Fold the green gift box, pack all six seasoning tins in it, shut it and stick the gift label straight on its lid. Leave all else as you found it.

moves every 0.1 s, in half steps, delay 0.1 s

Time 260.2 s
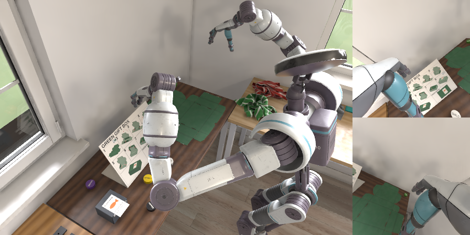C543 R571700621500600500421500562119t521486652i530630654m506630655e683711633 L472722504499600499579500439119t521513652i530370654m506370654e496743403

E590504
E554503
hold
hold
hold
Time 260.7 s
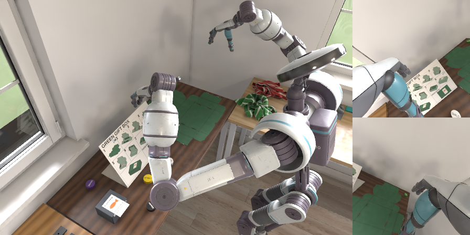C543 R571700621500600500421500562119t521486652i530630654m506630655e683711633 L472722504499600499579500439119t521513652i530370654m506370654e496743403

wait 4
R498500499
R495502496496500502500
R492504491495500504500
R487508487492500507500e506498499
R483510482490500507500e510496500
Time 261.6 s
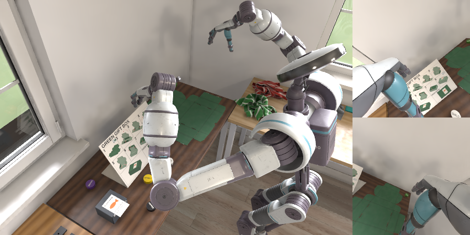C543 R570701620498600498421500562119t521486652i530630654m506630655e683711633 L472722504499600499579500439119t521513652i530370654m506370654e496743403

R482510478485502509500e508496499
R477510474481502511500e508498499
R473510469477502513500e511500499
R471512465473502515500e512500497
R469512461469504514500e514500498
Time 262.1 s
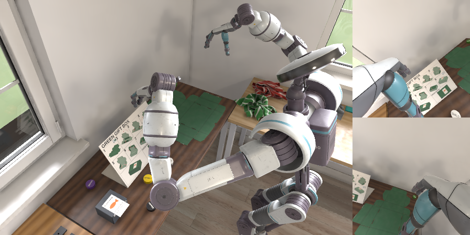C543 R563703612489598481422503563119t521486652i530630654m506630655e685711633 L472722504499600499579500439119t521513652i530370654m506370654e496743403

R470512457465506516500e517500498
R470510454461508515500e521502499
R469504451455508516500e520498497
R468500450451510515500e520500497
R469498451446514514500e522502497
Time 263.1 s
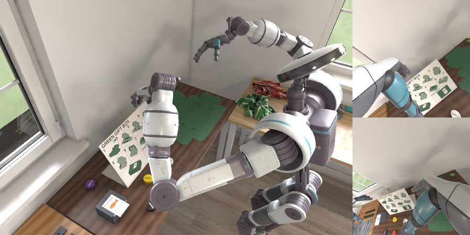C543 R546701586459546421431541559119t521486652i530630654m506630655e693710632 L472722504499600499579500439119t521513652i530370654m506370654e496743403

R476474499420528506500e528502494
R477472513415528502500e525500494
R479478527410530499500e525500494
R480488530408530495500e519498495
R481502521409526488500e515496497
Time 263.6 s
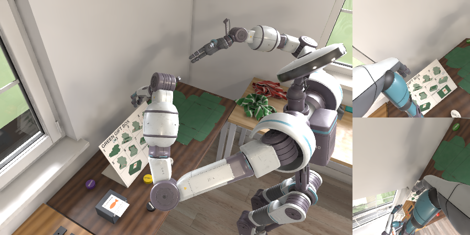C543 R538691586438482424441575529119t521486652i530630654m506630655e699710631 L472722504499600499579500439119t521513652i530370654m506370654e496743403

R484518511411522482500e508496499
R485530509412520480500e506496499
R489538511410518479500e504496498
R491544515412520477500e504494498
R494554518411520474500e506494499
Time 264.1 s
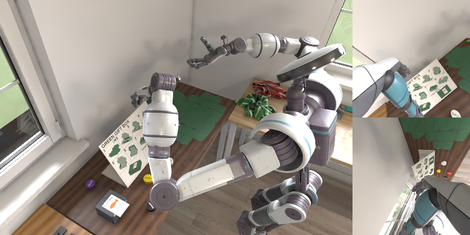C543 R533695592420448472456584468119t521486652i530630654m506630654e702709630 L472722504499600500579500439119t521513652i530370654m506370654e496743403

R498564522410520476500e506496499
R503568522412522477500
R506576522413524476500
R510580520413524478500e501494498
R515584517415526480500
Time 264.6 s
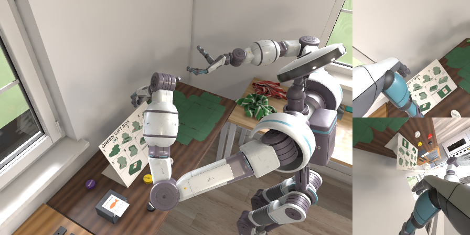C543 R532715601409474533459538417119t521486652i530630654m506630654e703708630 L472722504499600499579500439119t521513652i530370654m506370654e496743403

R519586515416528478500e506492499
R526588512419528480500e504492498
R530588510422530483500e504494498
R532590507425532483500e506498499
R536584505428534485500e506492499
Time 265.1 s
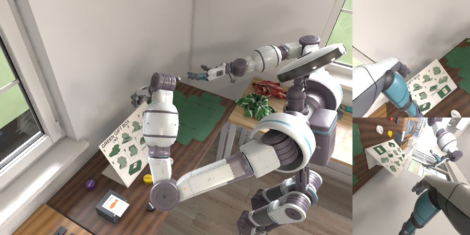C543 R539741606422526556439482423119t521486652i530630654m506630654e705707629 L472722504499600499579500439119t521513652i530370654m506370654e496743403

R542584502431536485500e506490499
R542580497435536485500e506498499
R542576497441536488500e503496500
R545574497446536488500e501496498
R545566497450536489500e506496499
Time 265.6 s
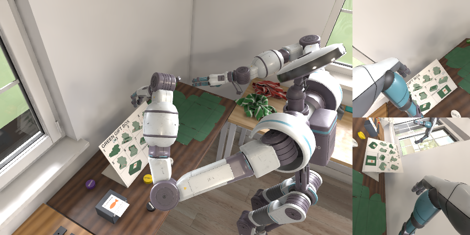C543 R550763606444566550417458463119t521486652i530630654m506630654e706707629 L472722504499600499579500439119t521513652i530370654m506370654e496743403

R545562494455536490500e503498500
R545558494459534491500e503496500
R543550493463532492500e503494500
R540546493467532490500e500500500
R538540494472530491500e500500500
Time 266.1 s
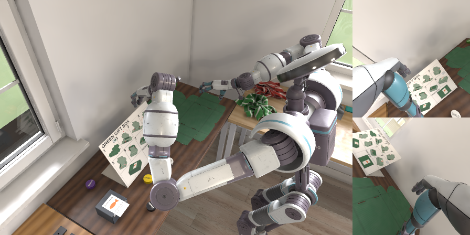C543 R563780604464588531409459510119t521486652i530630654m506630654e707706629 L472722504499600499579500439119t521513652i530370654m506370654e496743403

R535536494475526493500e500494500
R532534494479524494500e502498501
R529528495482520494500e500498500
R526522495485518496500e498496499
R521516496490514497500
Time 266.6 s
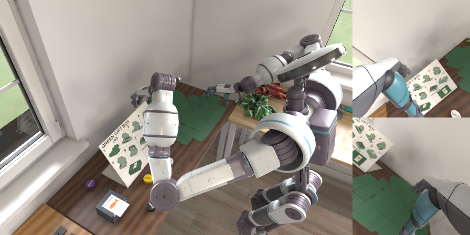C543 R573790602476595517413471540119t521486652i530630654m506630654e708706628 L472722504499600499579500439119t521513652i530370654m506370654e496743403

R515512497492512497500
R510512497494508495500
R504504501497504498500
R502500501
hold
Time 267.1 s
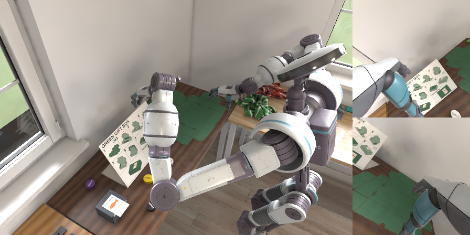C543 R576793601479597512417476550119t521486652i530630654m506630654e708706628 L472722504499600499579500439119t521513652i530370654m506370654e496743403

hold
hold
Li498500500m500510500
Li496500500m500537493
Li493500499m501564468
Li494500499m502560450
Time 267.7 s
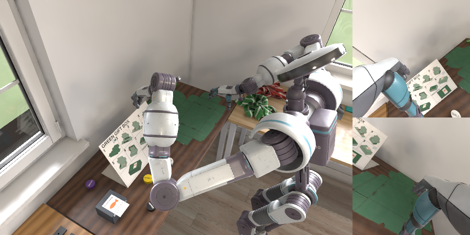C543 R576793601479597512417476550119t521486652i530630654m506630654e708706628 L472722504499600499579500439110t521514652i527371653m506397651e496743403

Lm503535449
hold
Lm501502489
Lm500500497
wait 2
Ri499500500m500494500
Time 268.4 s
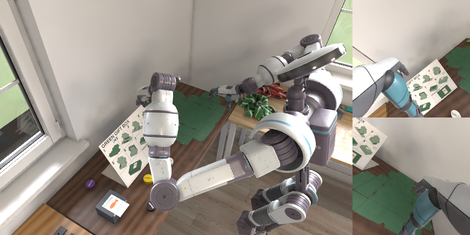C543 R576793601479597512417476550119t521486652i530630654m506630654e708706628 L472722504499600499579500439086t521514652i522371653m508445593e496743403

Ri496500500m500465495
Ri494500499m501436471
Ri493500499m502438449
Rm503463448
Rm502488468
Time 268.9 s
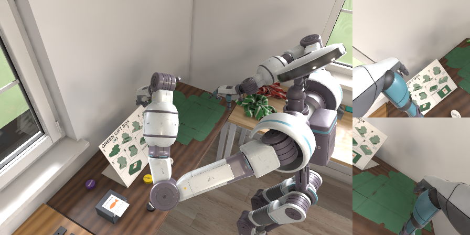C543 R576793601479597512417476550088t521486652i523629653m507560614e708706628 L472722504499600499579500439086t521514652i522371653m508445593e496743403

hold
Rm500499496
hold
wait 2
R500506500t500502500i500491502 L512516517500508500500e499486484
R500510500t500505501i500488502 L523536536498516499500e498472473
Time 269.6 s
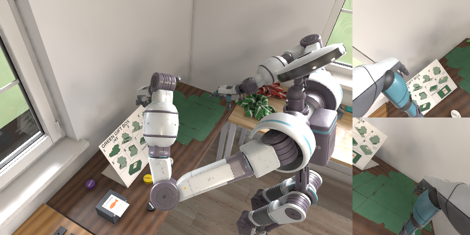C543 R576793601479597512417476550086t522486652i522630653m508554593e708706628 L472722504499600499579500439086t521514652i522371653m508445593e496743403

R500514500t500508501i500486501e500514500 L534554551498524499500e498484483
R500516500t500509501i500489500e501518498 L544564564500530500500e501514508
R500522500t500510500i500490500 L549572571498534499500
R500520500t500510500i500490499 L549568573500534497500
R500524500t499511500i500489493 L548570572501534498500
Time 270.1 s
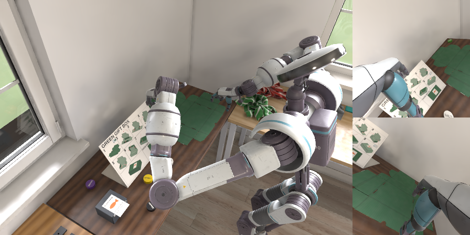C543 R576797601479597513417476550064t522498653i522611654m508554593e708709629 L482736518499600497563498422086t521514652i522371653m508445593e496743403

R500526500t500511500i501491490 L549572571500534500500
R500526500t500510497 L549572571498534499500
R502528501t501510490i501498494 L549570571498534499500
R500530500t502509492i500497498 L548570572500534500500e518552555
R500528500t500510502i501489496m500500497 L548570572500534500500e522552557
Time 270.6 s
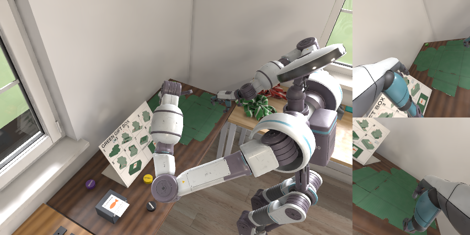C543 R576805601479597512417476550038t522517647i523597643m508554593e705712629 L496757539499600495532496405086t521514652i522371653m508445593e499757419

R500526500t500498501i500500499m500501500 L547572569500532497500
R500524500t500501494i500502500m500500501 L547570569498532499500
R501522498t500506494i500497500m500500499 L549570571500534500500
R500520500t499498498i500502500m500500501 L548570572500534500500
R500522500t500498499i500502500 L547570569498532499500
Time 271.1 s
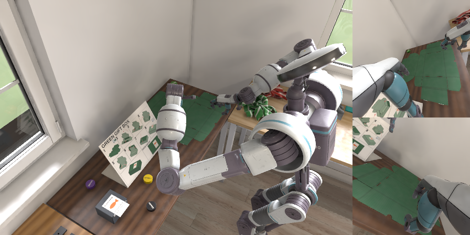C543 R576811601479597512417476550032t523522643i523593642m508554592e703714630 L507774557498600494503494400086t521514652i522371653m508445593e503765432

R500524500t500502499i500498499m500500499 L547570569498532499500
R500522500t501499497i500502500m500499500e490506503 L549570571500534500500
R500522500t500499497m500499500e490504503 L548570572500534500500
R500522500m500500501e490506503 L547570569498532499500
R502522501t500499499 L546570568500532500500
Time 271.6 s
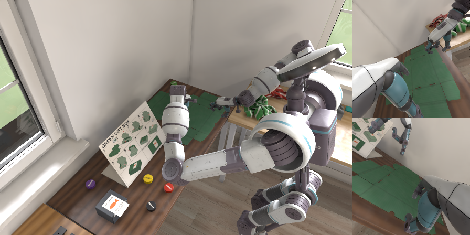C543 R576817601479597512417476550033t523521641i523595641m508554593e700716630 L520794576497600492472492404086t521514652i522371653m508445593e509772450

R503522500 L542576560500528500500
R500516500 L532574550500522500500
R498516499 L521576531500514500500
R500514500 L511574516501508498500
R500512500 L504564505503504500500
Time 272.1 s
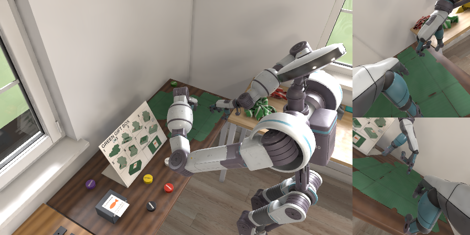C543 R576823601479597512417476550035t523520640i523596642m508554593e698719630 L530814591495600492450490414086t521514652i522371653m508445593e516776465

R500508500502500501500 L500552500
L500530500
R501502498
L502500501
hold
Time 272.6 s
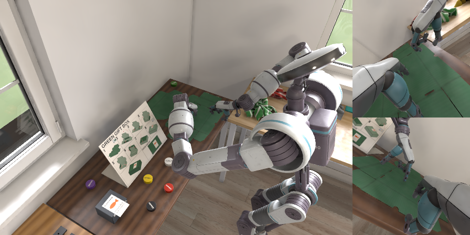C543 R576825601479597513417475550035t523520640i523596642m508554593e698720630 L530825592496600493449491415086t521514652i522371653m508445593e519780465

hold
hold
L498498499
hold
hold
hold
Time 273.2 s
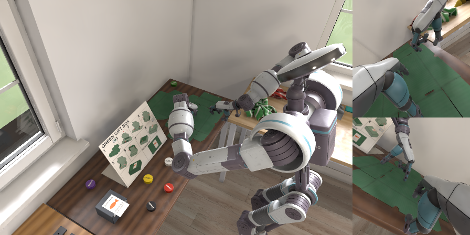C543 R576825601479597513417475550035t523520640i523596642m508554593e698720630 L530825592496600493449492415086t521514652i522371653m508445593e519780464

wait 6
L500506500
L500510500
L500514497
L498514499
L498514499
L500514500
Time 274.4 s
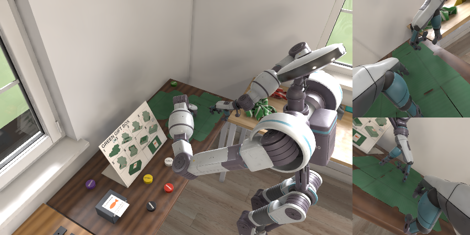C543 R576825601479597513417475550035t523520640i523596642m508554593e698720630 L530828592496600493449492415086t521514652i522371653m508445593e520781464

L500514500
L500514497
L500512497
hold
hold
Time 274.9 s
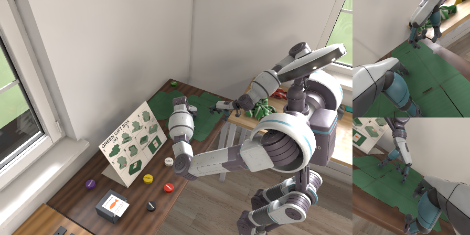C543 R576825601479597513417475550035t523520640i523596642m508554593e698720630 L530830592496600494449493414086t521514652i521370652m508445593e521782463

hold
L500512500
L500516500i500501500
L498522499
L498528499i500501500
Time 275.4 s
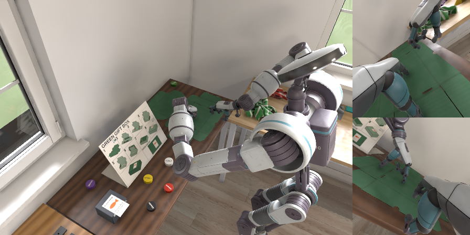C543 R576825601479597513417475550035t523520640i523596642m508554593e698720630 L530830592497600495448494414086t521514652i521370652m508445593e521783463

L498532499i500504501
L498534499i501507502
Li501509503
R498502506 Li501512504
Li501513504
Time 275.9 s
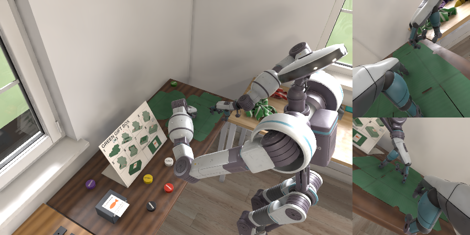C543 R577825600479597513417475550035t523520640i523596642m508554593e698720630 L530831592499600499448498415086t521514652i521371652m508445593e522784461

hold
L498534499i502513503
L497538498i502514503
L496542495
L496548495t500498501i502515504
L496550495
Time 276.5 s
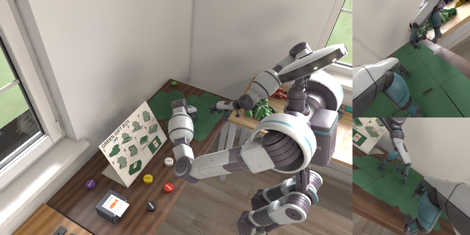C543 R577825601479597513417475550035t523520640i523596642m508554593e698720630 L530831592499600500448500414085t521515652i522373653m508445593e522785461

L496552495
L496554495
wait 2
Lt500497501
L496556495
hold
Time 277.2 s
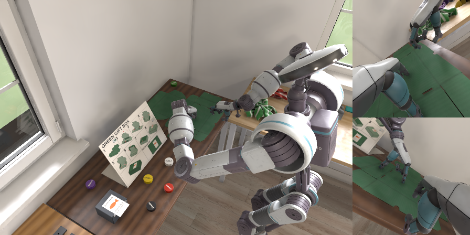C543 R577825600479597513417475550035t523520640i523596642m508554593e698720630 L530831592499600501448500414085t521515651i522373654m508445593e522785461

hold
hold
Lt501496501
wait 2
Lt500495502
hold
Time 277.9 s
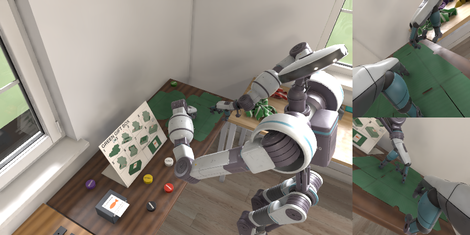C543 R577824600479597513417475550035t523520640i523596642m508554593e698720630 L530831592499600501448500414086t522515651i522373654m508445593e522785461

Lt500494502
hold
hold
hold
Lt500494502
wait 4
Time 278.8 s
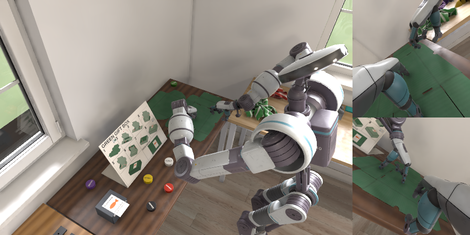C543 R577824600479597513417475550035t523520640i523596642m508554593e698720630 L530831592499600500448500414085t522514652i522373654m508445593e522785461

hold
Lt500494502
hold
L496558495
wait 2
R492510507
R489514507
R487524507
R488532509498500499500e478508503
R491532508
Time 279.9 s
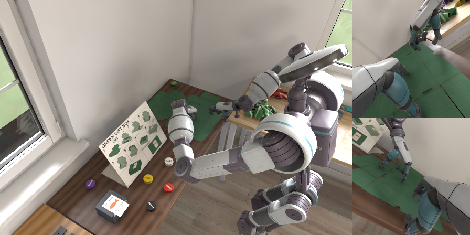C543 R576827601479597513417475550035t523520640i523596642m508554593e696721630 L530831592499600500448500414085t522514652i522373654m508445593e522785461

R492526507 Li501515503
R496518505 Lt500493502
hold
Rt500499500
hold
hold
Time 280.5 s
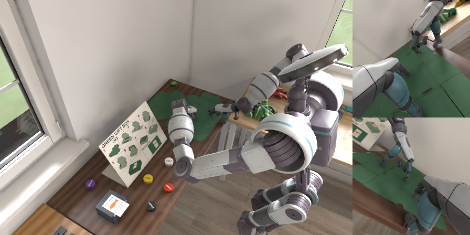C543 R575831601479597513417476550034t523521639i523596642m508554593e693723631 L530831592499600500448500415085t522514652i522372653m508445593e522784461

Lt500493502
R495508506t500498501
R494510508
R493512509
R494514511
hold
L496560495
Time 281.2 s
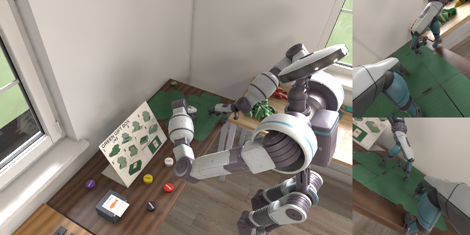C543 R575831601480597512417476550035t523520639i523596642m508554593e693723631 L530831592499600500448500415085t521514652i521372653m508445593e522784461

Rt500498501
hold
R494512508 Li502516504
R493510509
R491506511
R487506513
R482508514 Li503516504
R479508514
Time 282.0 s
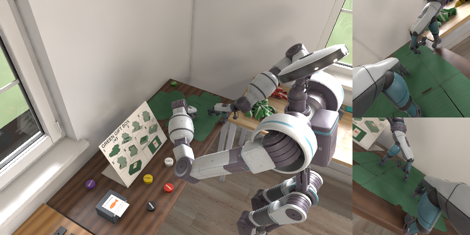C543 R574831602480597512417476550036t523519640i523596642m508554593e692723631 L530831592499600500448500415085t521514652i521372653m508445593e522785461

R478508516t500500501
R483508515
Rt500501501
Rt500502500
hold
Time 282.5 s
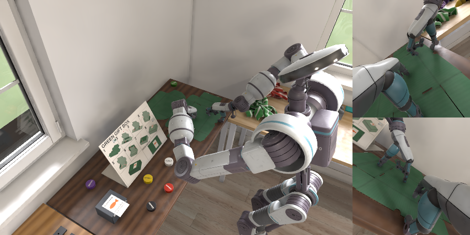C543 R571830603480597512417477550037t523518641i523596642m508554593e690723631 L530831592499600500448500414085t521514652i522372653m508445593e522784461

Rt500503499
Li502516504
R489508511 Lt501494502
R486506515t499503499
R485506513
Rt499505498
hold
Rt499506497
Rt499507497
hold
Rt499508497
hold
R486504515 L498562496
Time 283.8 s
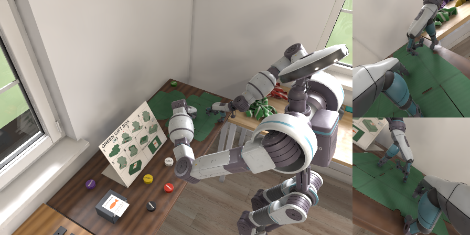C543 R571830603480597512417477550037t523518641i523596642m508554593e690723631 L530831592499600500448500414084t521513652i522372653m508445593e522785461

R488502516504500505500
R490496513507500511500t500508496e508504499 Lt501495502
R493490509509498517500t500509496e515508497
R493484509511498521500
R490482510513500523500
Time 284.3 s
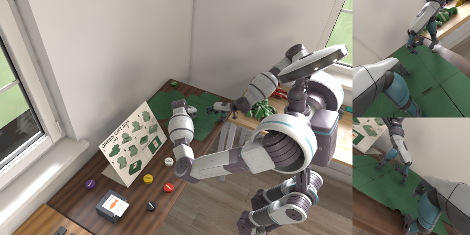C543 R571828604470594517419466548035t523520640i523596642m508554593e694724630 L530831592499600500449500414085t521514652i521372653m508445593e522785461

R487482510513500520500
R485482513507500513500 Li504515504
R479484517502500504500
R475486519498500496500
R475492516496500495500
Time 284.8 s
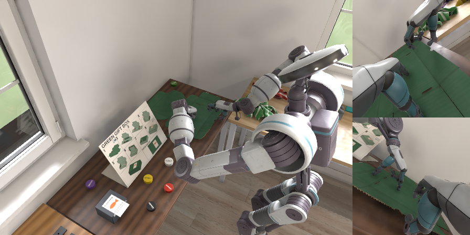C543 R571822604463590522422457546035t523520639i523596642m508554593e697725630 L530831592498600500449500414085t521514652i521372653m508445593e522785461

hold
Li505516504
Rt501506499
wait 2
Rt501506500
hold
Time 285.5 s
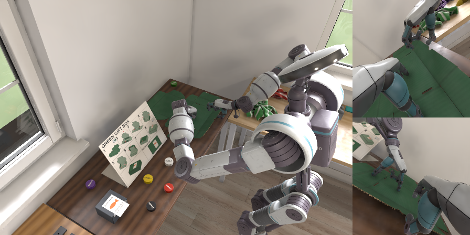C543 R570821604466592520421460547034t522521638i523596642m508554593e696724630 L530831592498600501449500414085t521514652i521372653m508445593e522785461

Rt502506500
R478504518495500494500
R468498526489500481500e467470510 Lt502495501i506515504
R453490532485500473500e451454515
R445486536482500471500e438448515
